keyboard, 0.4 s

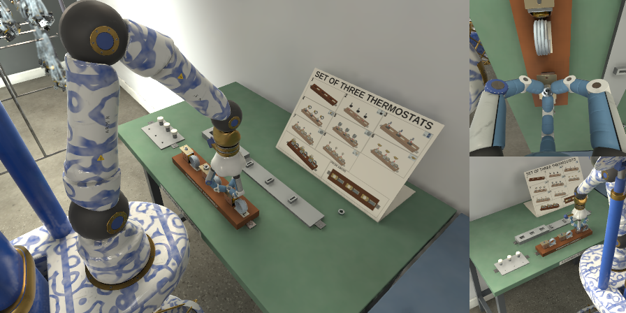R -26 645 611, 0 100 0, 100 0 4, 13, tips 0 -15 132, 13 7 132, -12 7 132. Base. Camera 1559, -1 65 76, 100 2 0

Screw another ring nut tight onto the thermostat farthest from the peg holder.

> f1 e45 x13
